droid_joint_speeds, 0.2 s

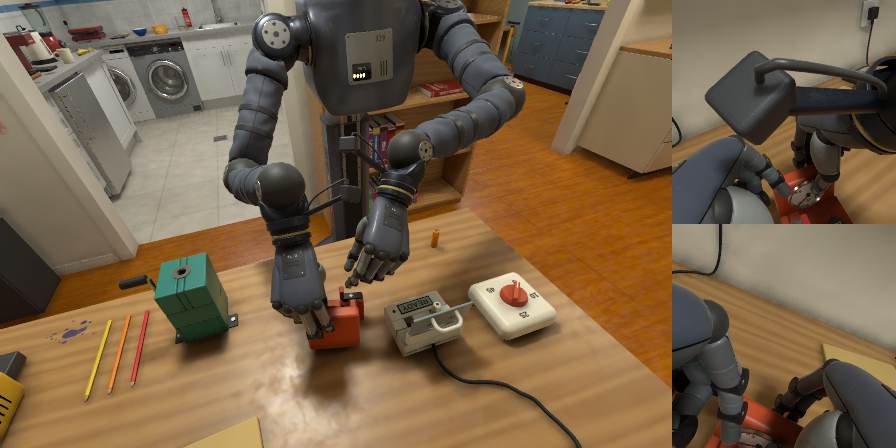R joints 32 28 -15 92 24 -80 33, 634 -289 82, 5 17 -98, 96 -27 0, 16, tips 15 30 124, 24 61 126, 6 62 125, -10 42 56, -22 42 51. L joints 70 -2 -81 68 44 -45 72, 595 -228 126, -6 -50 -86, -96 27 -8, 12, tips 15 -28 125, 15 -66 125, 6 -44 74, -10 -40 66, -22 -39 59. Torso joints 688. Camera 922 -329 513, -75 19 -63, 30 95 -7

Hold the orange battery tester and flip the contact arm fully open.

[0.00, 0.00, 0.00, 0.00, 0.00, 0.00, 0.00, 0.99, 0.000, 0.000, 0.000, 0.000, 0.000, 0.000, 0.000, 0.000, 0.000, 0.000, 0.000, 0.000, 0.000, 0.000, 0.000, 0.06, -0.08, -0.32, -0.12, -0.09, 0.18, 0.37, 0.87, 0.000, 0.000, 0.000, 0.000, 0.000, 0.000, 0.000, 0.000, 0.000, 0.000, 0.000, 0.000, 0.000, 0.000, 0.000, -0.002]
